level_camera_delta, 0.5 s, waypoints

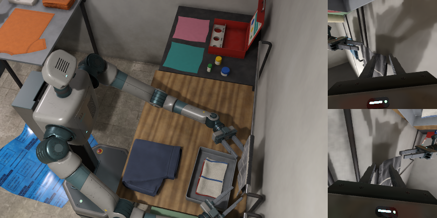R 303 1411 433, 79 -11 60, -61 -9 79, 51. L 356 1419 640, 46 -16 -87, 89 14 44, 50. Base. Camera 2436, -2 84 54, 100 2 0

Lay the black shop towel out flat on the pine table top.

R506498504500500500500 L504498494500500500500 B500500500
